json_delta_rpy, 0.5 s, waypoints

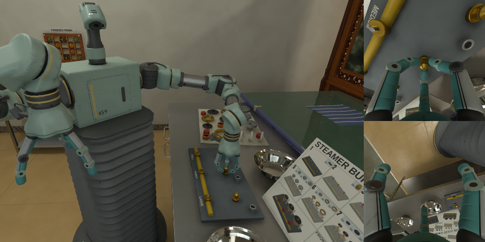R 367 -265 317, 0 0 -100, 0 100 0, 142, tips 0 -82 147, 71 41 147, -71 41 147. L 466 301 51, 0 0 -100, -55 84 0, 22, tips 0 19 147, 17 -10 147, -16 -9 147. Base. Camera 853 -349 641, -64 62 -45, 69 72 2

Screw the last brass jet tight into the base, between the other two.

{"right": {"position": {"x": -0.1, "y": -0.2, "z": 0.1}}, "left": {"position": {"x": 0.2, "y": -0.4, "z": 0.3}, "rotation": {"roll": 0.0, "pitch": 0.1, "yaw": -7.1}, "grip": 0.00, "thumb": {"thumb_x": 0.0, "thumb_y": -14.3, "thumb_z": -5.1}, "index": {"index_x": -17.1, "index_y": 9.9, "index_z": -8.1}, "middle": {"middle_x": 15.9, "middle_y": 9.6, "middle_z": -7.5}}, "base": {"forward": 0.1, "left": -0.2, "turn_left": 0.0}}
